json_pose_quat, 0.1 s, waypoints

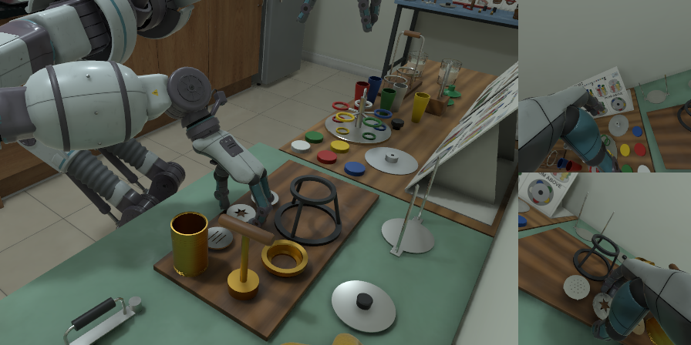R 572 -441 31, 3 -1 -100, 92 -38 4, 61, tips 21 16 153, 33 98 155, 9 98 154. L 683 -120 344, 0 0 -100, -100 0 0, 119, tips 22 14 152, 30 -130 154, 6 -130 154. Camera 740 -1087 556, -17 82 -55, 97 24 6
{"right": {"position": [0.572, -0.441, 0.031], "rotation": [0.015, 0.830, 0.557, 0.011], "gripper": 0.061, "thumb": [0.021, 0.016, 0.153], "index": [0.033, 0.098, 0.155], "middle": [0.009, 0.098, 0.154]}, "left": {"position": [0.683, -0.120, 0.344], "rotation": [0.000, 0.707, -0.707, 0.000], "gripper": 0.119, "thumb": [0.022, 0.014, 0.152], "index": [0.030, -0.130, 0.154], "middle": [0.006, -0.130, 0.154]}}

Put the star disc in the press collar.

{"right": {"position": [0.572, -0.442, 0.029], "rotation": [0.013, 0.830, 0.557, 0.010], "gripper": 0.040, "thumb": [0.021, 0.021, 0.153], "index": [0.033, 0.091, 0.155], "middle": [0.009, 0.091, 0.154]}}
